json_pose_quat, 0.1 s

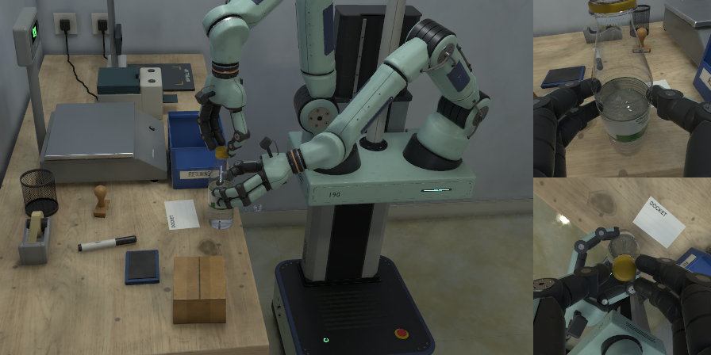R 349 -522 230, 0 0 -100, -81 -59 -1, 28, tips 0 -26 176, 15 25 178, -15 25 178. L 351 -523 107, -4 -92 -39, -100 6 -3, 52, tips 0 40 176, 15 -34 178, -15 -35 178. Camera 1678 -685 965, -84 17 -52, 17 98 6
{"right": {"position": [0.349, -0.522, 0.230], "rotation": [0.003, -0.891, 0.455, -0.001], "gripper": 0.028, "thumb": [0.000, -0.026, 0.176], "index": [0.015, 0.025, 0.178], "middle": [-0.015, 0.025, 0.178]}, "left": {"position": [0.351, -0.523, 0.107], "rotation": [0.392, 0.565, -0.612, 0.390], "gripper": 0.052, "thumb": [0.000, 0.040, 0.176], "index": [0.015, -0.034, 0.178], "middle": [-0.015, -0.035, 0.178]}}

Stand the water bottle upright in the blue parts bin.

{"right": {"gripper": 0.020, "thumb": [0.000, -0.021, 0.176], "index": [0.015, 0.020, 0.178], "middle": [-0.015, 0.020, 0.178]}, "left": {"rotation": [0.391, 0.565, -0.612, 0.391], "gripper": 0.038, "thumb": [0.000, 0.019, 0.171], "index": [0.015, -0.018, 0.174], "middle": [-0.015, -0.018, 0.173]}}
